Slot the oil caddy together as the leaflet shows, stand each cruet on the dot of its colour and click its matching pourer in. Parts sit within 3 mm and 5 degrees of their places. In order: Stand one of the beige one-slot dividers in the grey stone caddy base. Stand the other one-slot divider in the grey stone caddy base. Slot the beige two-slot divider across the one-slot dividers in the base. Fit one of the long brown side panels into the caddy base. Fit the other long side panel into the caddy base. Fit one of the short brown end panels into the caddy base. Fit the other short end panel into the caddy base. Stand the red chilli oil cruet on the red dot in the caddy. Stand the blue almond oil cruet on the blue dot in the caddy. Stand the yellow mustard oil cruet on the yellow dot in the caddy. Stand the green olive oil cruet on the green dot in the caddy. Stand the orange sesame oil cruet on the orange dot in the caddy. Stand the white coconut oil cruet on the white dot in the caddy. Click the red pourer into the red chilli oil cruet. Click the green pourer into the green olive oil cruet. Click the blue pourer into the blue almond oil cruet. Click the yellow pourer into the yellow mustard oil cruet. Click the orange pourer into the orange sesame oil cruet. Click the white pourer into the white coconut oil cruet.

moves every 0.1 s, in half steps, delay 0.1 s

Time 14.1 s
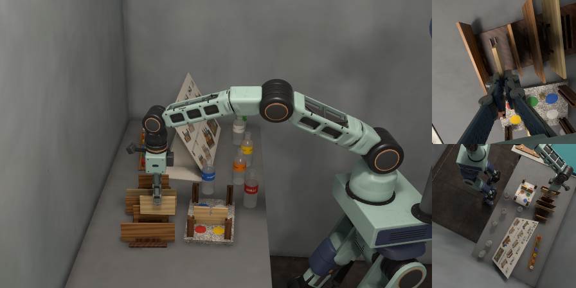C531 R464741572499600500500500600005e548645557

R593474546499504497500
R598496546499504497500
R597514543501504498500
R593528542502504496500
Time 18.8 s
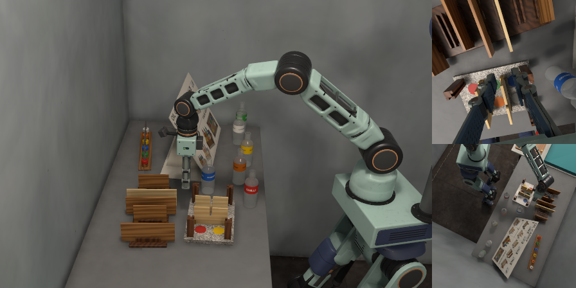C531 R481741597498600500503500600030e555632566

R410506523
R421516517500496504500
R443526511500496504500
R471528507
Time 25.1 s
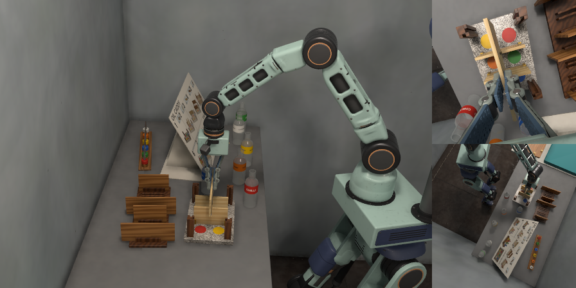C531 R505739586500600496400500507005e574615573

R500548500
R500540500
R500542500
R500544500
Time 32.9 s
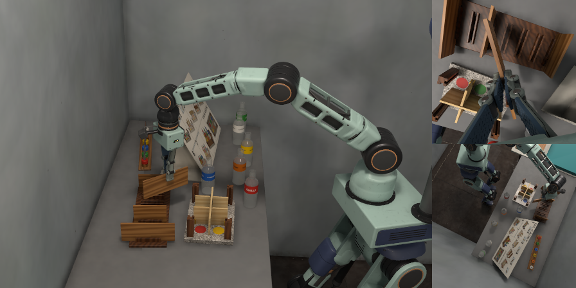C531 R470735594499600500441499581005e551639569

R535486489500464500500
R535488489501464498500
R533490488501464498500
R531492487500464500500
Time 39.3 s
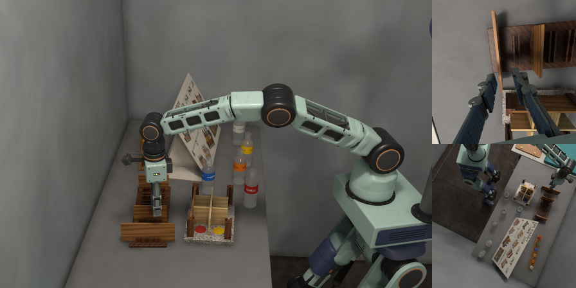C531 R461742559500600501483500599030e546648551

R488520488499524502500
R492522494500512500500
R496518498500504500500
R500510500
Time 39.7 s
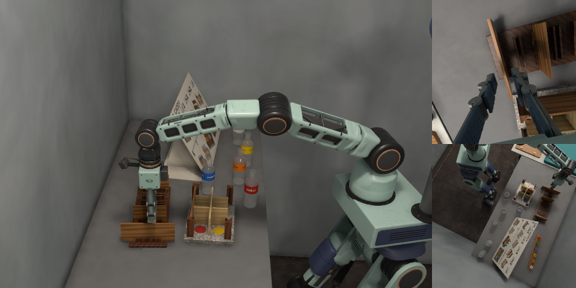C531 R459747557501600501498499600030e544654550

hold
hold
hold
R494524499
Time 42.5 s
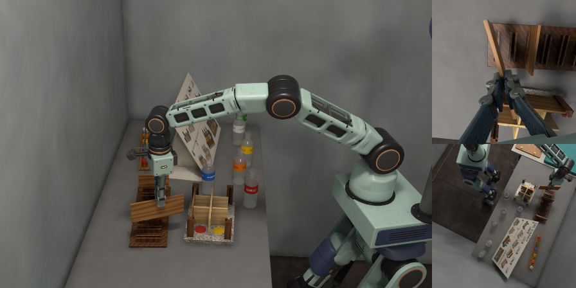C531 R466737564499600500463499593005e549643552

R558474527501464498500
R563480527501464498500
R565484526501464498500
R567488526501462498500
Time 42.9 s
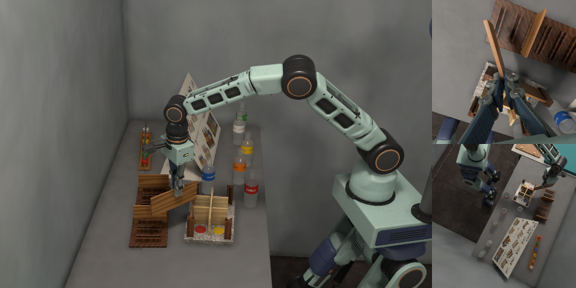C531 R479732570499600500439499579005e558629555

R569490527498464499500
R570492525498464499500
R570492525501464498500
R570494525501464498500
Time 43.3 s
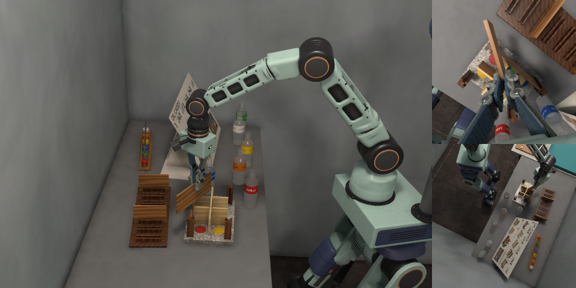C531 R494730576499600500419499559005e569618560

R567494526501464498500
R567496526501462498500
R564500523499462497500
R559506521498464499500
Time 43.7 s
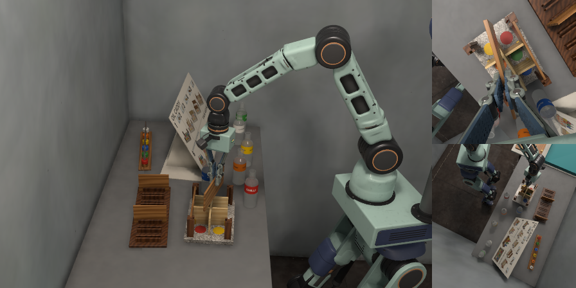C531 R509729581499600500406499533005e580611564

R551512517500466500500
R538516514501472498500
R524520510501480498500
R511520505501488498500
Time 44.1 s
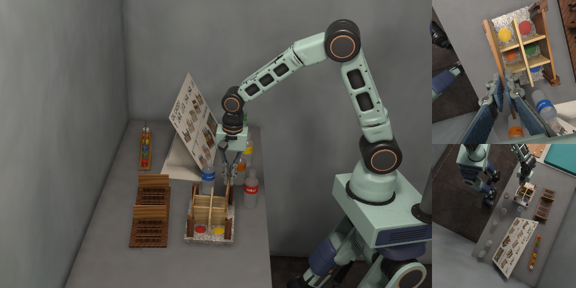C531 R519732584500600500401500510005e586607567

R504512502
R500506500
hold
hold
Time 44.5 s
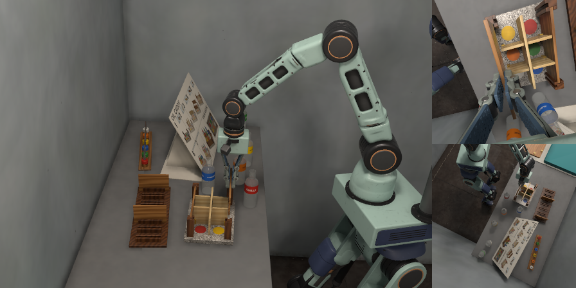C531 R520734585500600500400500507005e585608567

hold
R500508500
R503516499
R503518499
R500514500
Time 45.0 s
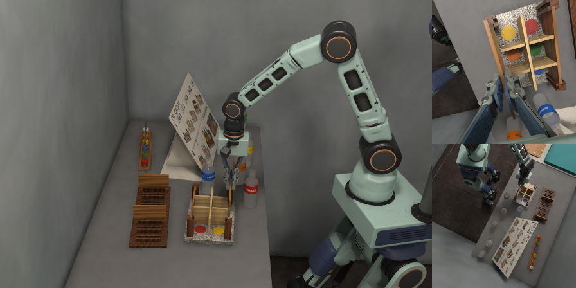C531 R520737585500600500400500507005e584608567

R498514499
R500514500e490504493
R500508500
hold
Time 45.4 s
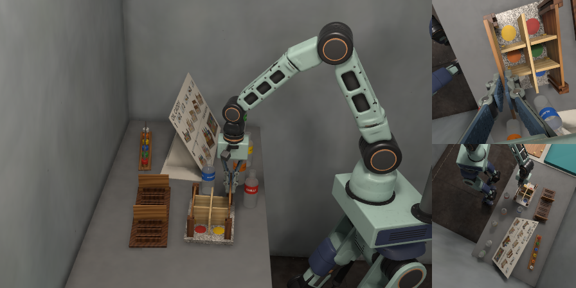C531 R520740585500600500400500507005e582610567

R500500500
hold
R500504500
R500526500
R500550500
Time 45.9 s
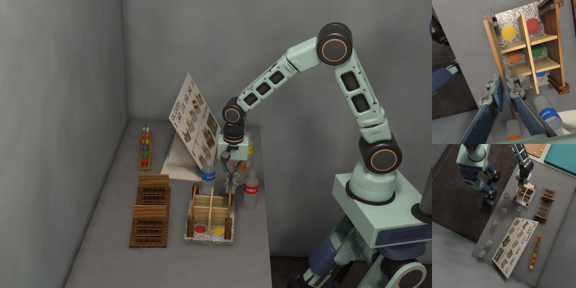C531 R520741585500600500400500507005e582610567

R500562500
R500560500499500502500
R500544500
R500528500
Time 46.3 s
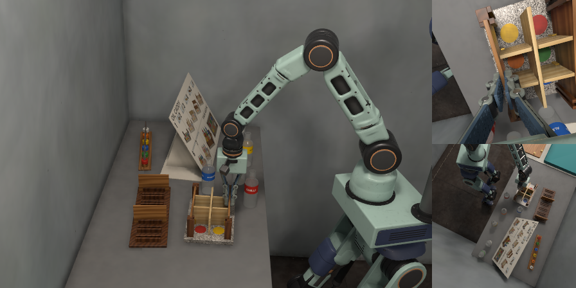C531 R520754585500600500400500507005e574615569

R500512500
R500504500
hold
hold
R500504500500500500524
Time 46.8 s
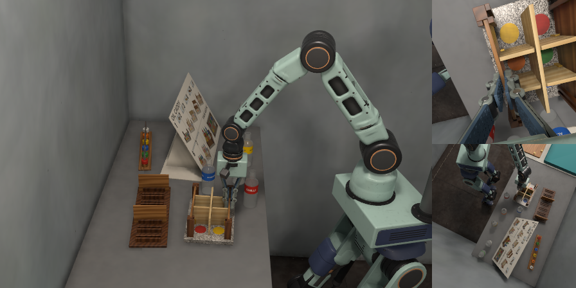C531 R520756585499600499400499507005e572616569

hold
hold
R500498500
hold
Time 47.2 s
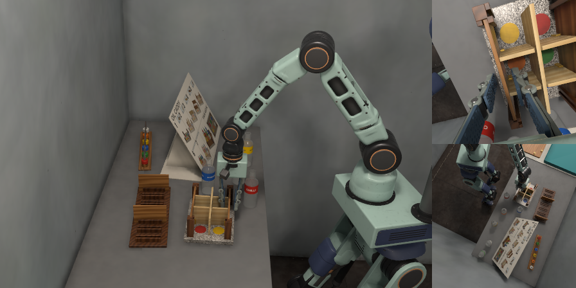C531 R520756585499600499400499507030e572617569

hold
R500484500
R500458500
R496444498500508500500
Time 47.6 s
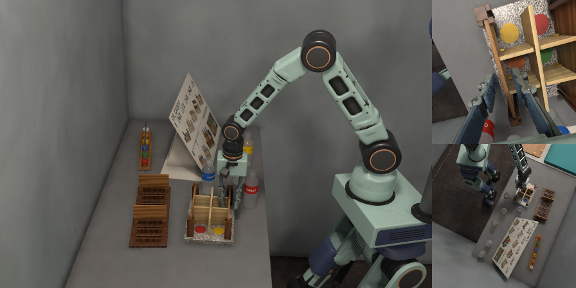C531 R520754585499600499400499507030e573616569

R486450496500522500500
R476466496501530498500
R465476496501534498500
R456484496500536500500
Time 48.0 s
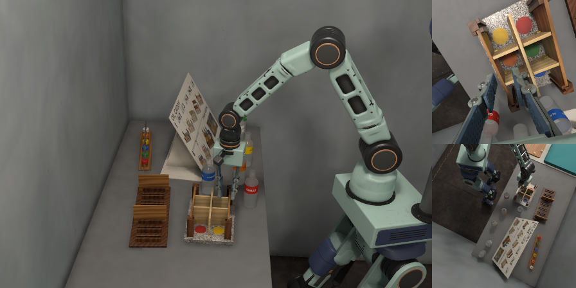C531 R516744584499600500403499524030e577612566

R452488495500534500500
R448492495500534500500
R444494494500536500500
R445496496500536500500
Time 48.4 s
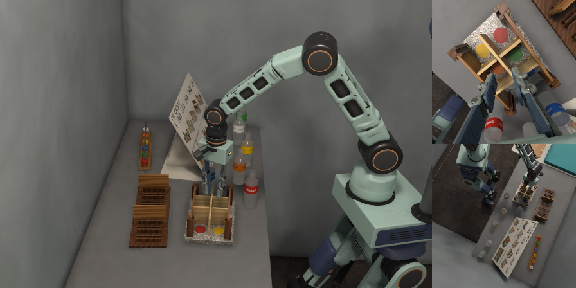C531 R505741583500600500413500549030e572616564

R445498496500534500500
R443498495500534500500e467530481
R441498495499536502500
R444498494501534503500
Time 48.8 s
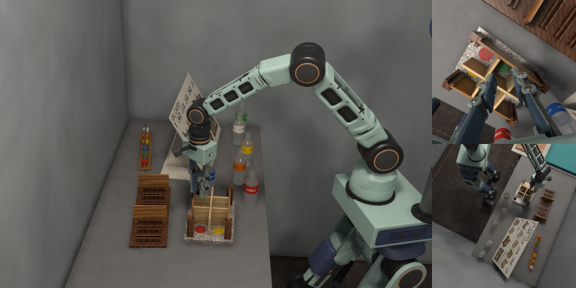C531 R493741582500600500429500571030e565622561

R443498495502534501500
R443500495500536500500
R443502495499536502500
R445502496501534503500
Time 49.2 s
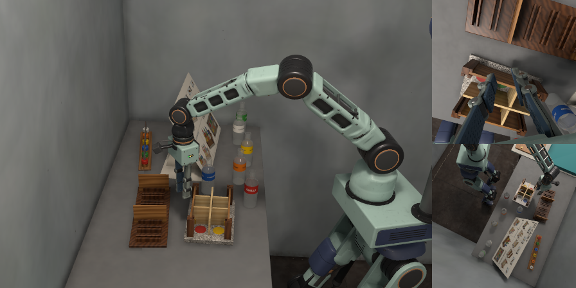C531 R480740581500600500451500587030e557631558

R446502494500534500500
R448504495500536500500
R451508499501536503500
R458514497501534503500
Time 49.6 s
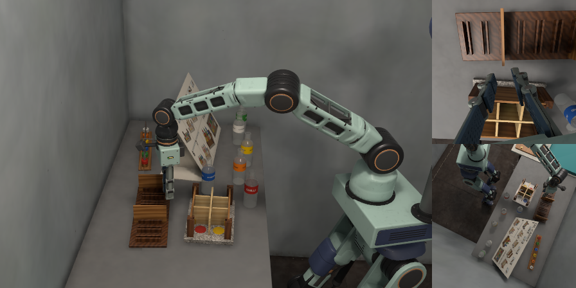C531 R469741580500600501477499597030e549641558

R467520497500530500500
R477524499499522502500
R487526499499512502500
R496518500499506502500
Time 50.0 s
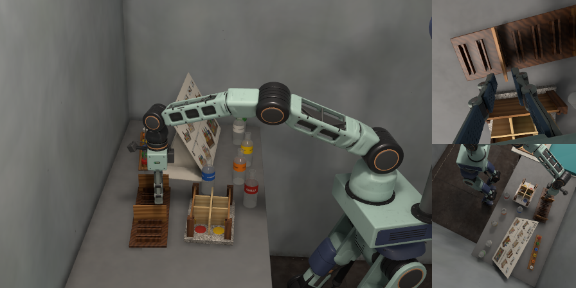C531 R462745580500600501496499600030e544651558

R498510499
hold
hold
hold
R496524500
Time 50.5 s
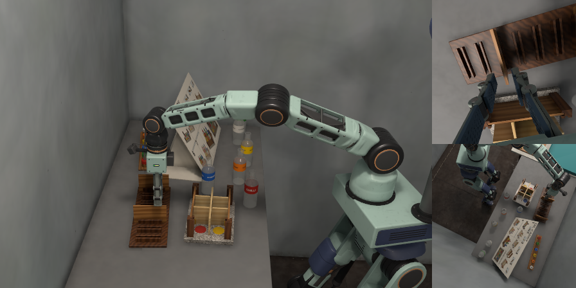C531 R462747580499600501498499600030e544652559

R489548500
R491552501501498498500
R496538500
R499520502
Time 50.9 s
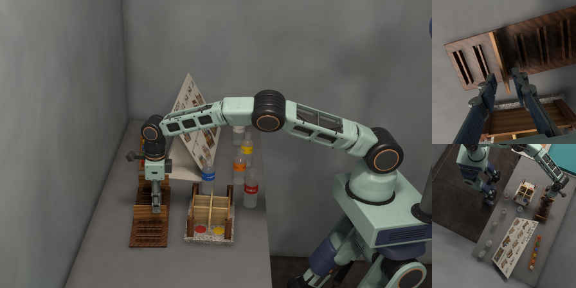C531 R460755580500600501497499600030e541658559

hold
R500500500
hold
R500500500500500500470
hold
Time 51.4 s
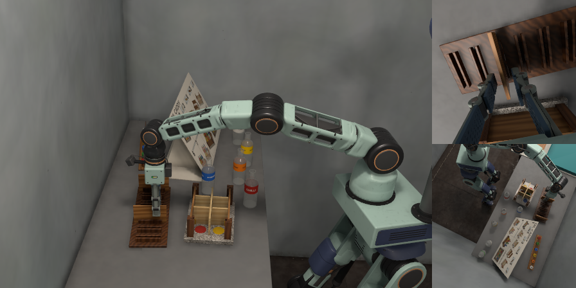C531 R460758580500600501497499600030e541659559

hold
hold
hold
hold
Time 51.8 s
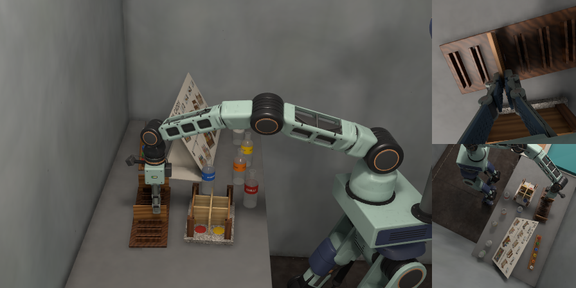C531 R460758580500600501497499600006e541659559

hold
hold
hold
hold
R500474500
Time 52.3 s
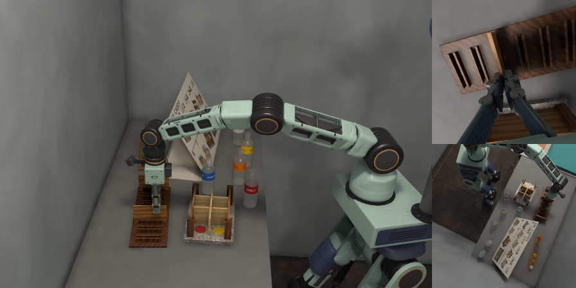C531 R460758580500600501497499600005e541659559

R503448497
R524430490500502500500
R545430482500504500500e540420467
R564430473500504500500
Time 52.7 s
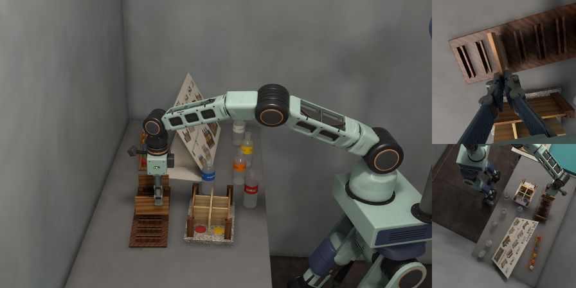C531 R463747579499600501498499600005e544652558

R576438469501504498500
R583450468501504498500
R588460468499504497500
R593470466500504496500
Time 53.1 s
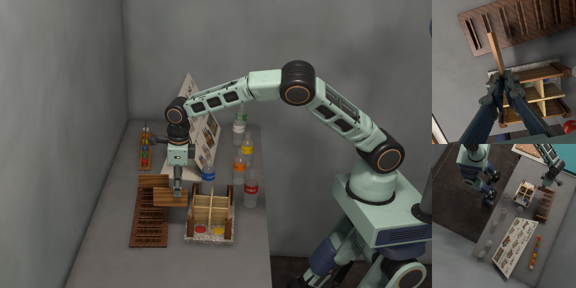C531 R480734572498600501501499600005e557631550

R595478464502506496500
R595488466
R589496470499504497500
R568510477499504497500
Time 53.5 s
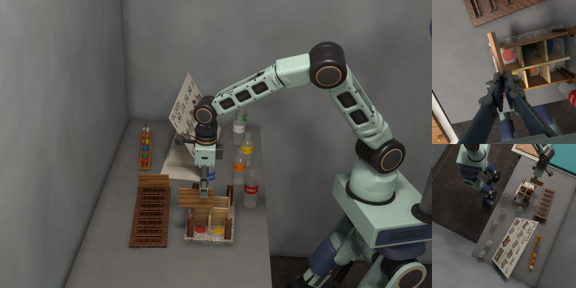C531 R501730564499600501505499600005e574617546

R546522485501504498500
R521524492
R506514496
R500506500
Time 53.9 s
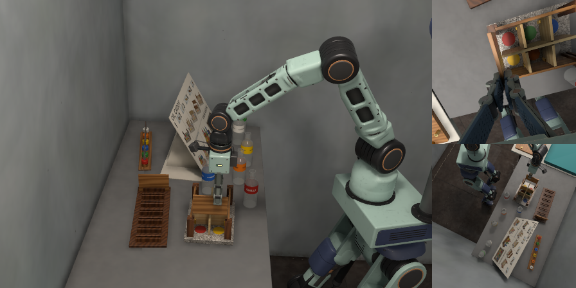C531 R509734561500600501507499600005e580613545

hold
hold
R499508497
R499518497
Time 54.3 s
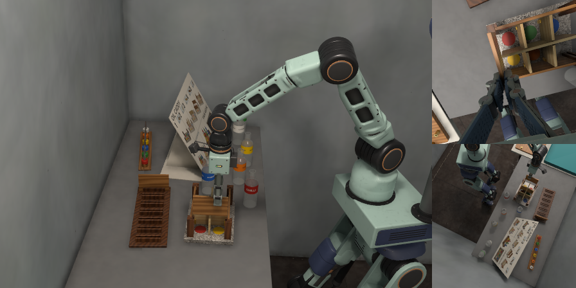C531 R509734561500600501507499600005e579613545

R498520499
R500516500
R500514500
R500514500
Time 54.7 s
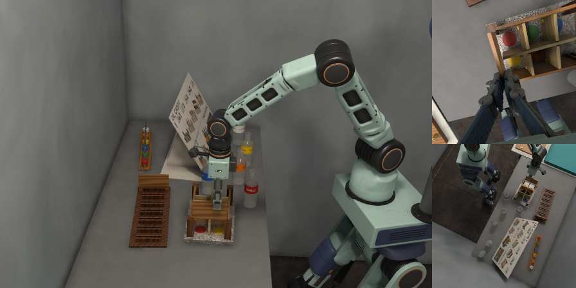C531 R509738561500600501507499600005e577614544

R500510500
hold
hold
hold
R500526500
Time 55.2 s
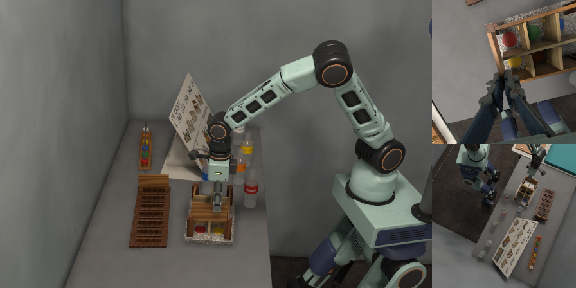C531 R509740561500600501507499600005e576615544

R500552500e472524490
R498564499e465530490
R500560500
R500544500
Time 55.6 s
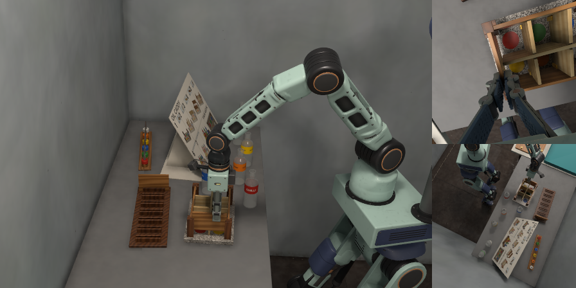C531 R509751561500600501507499600005e571619543

R500528500
R500514500
R500504500
hold
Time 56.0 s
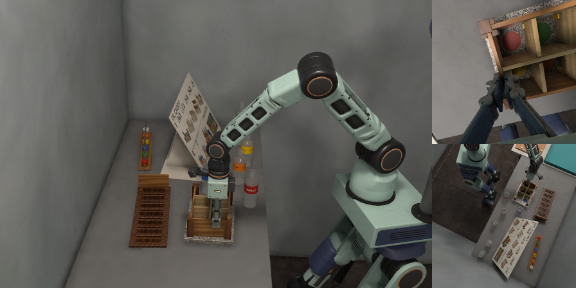C531 R509756561500600501507499600005e567623543

hold
R500504500500500500524
hold
hold
hold
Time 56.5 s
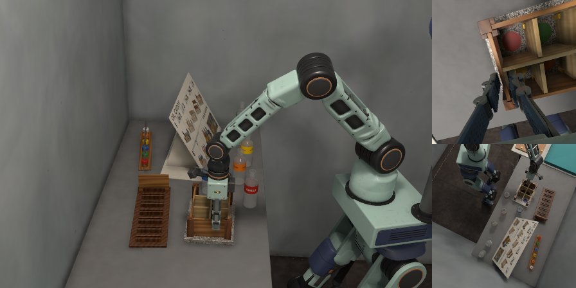C531 R509757561500600501507499600025e567623543

hold
hold
R500484500
R500458500
R491440511
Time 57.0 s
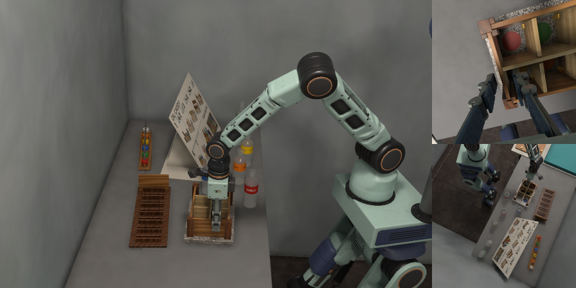C531 R509755561500600501507499600030e568622543

R471438531499498502500
R452452556498496504500
R439472576500496504500
R435486586501496503500
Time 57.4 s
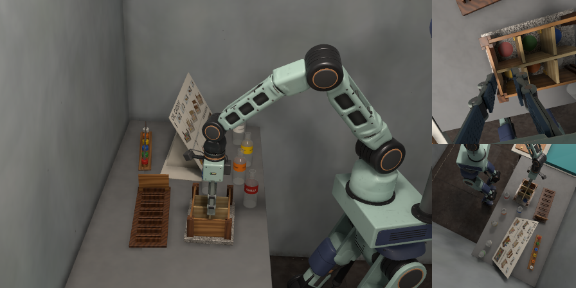C531 R503743568498600501505499600030e571619547

R432492588501496503500
R432494588500496504500
R434496589e455544544
R434498589500498504500e456548547
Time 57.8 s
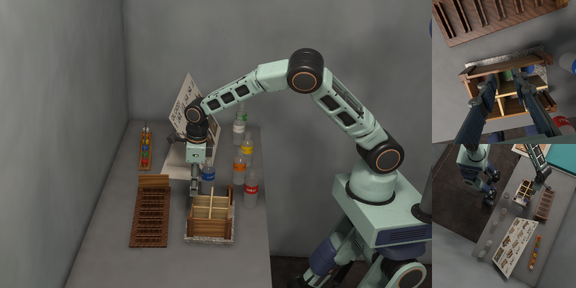C531 R489740587496600501502499600030e561626557

R431498590499496506500e458552554
R432500588499496506500
R433502591
R436510584499498506500
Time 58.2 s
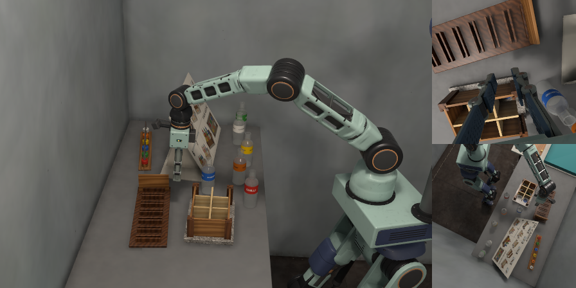C531 R474740607494600500500500600030e551638569

R441520577501496507500
R456526557502496505500
R473532532500498504500
R488526512
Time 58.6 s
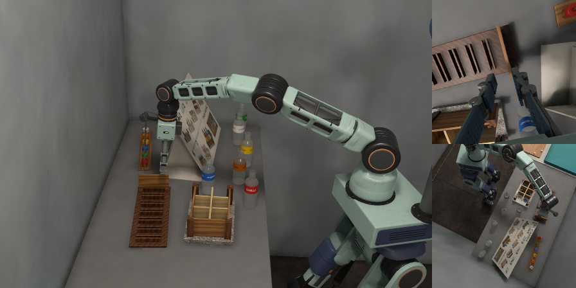C531 R462744623492600500497500600030e544656583

hold
hold
hold
hold
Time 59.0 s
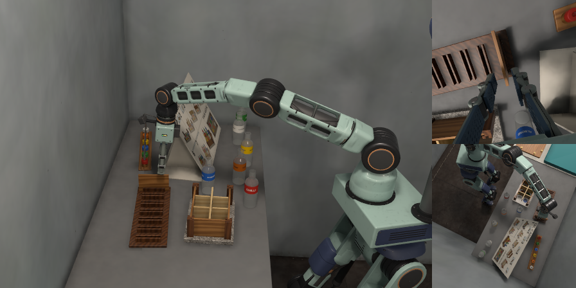C531 R461747625491600500497500600030e544659585

R493524501
R487548501
R491554501
R496540500
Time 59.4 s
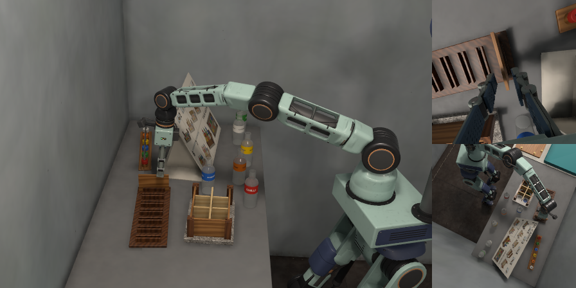C531 R460752625491600500497500600030e543664586

R500520500
R500508500
hold
hold
